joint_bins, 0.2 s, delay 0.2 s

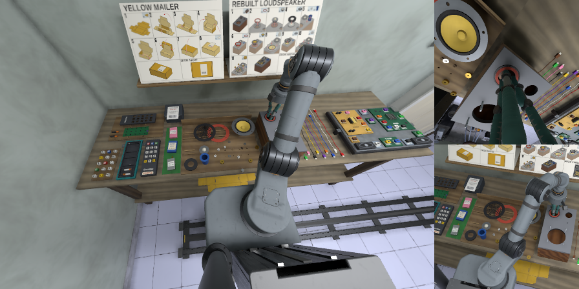R joints 24 -1 37 93 -15 59 -120, 577 -218 963, 1 1 -100, 99 -16 1, 20. Torso joints 793. Base. Camera 8 162 1613, 52 -5 -85, -10 -100 0

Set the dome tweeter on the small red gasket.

128 128 128 128 128 128 128 15 128 128 128 128
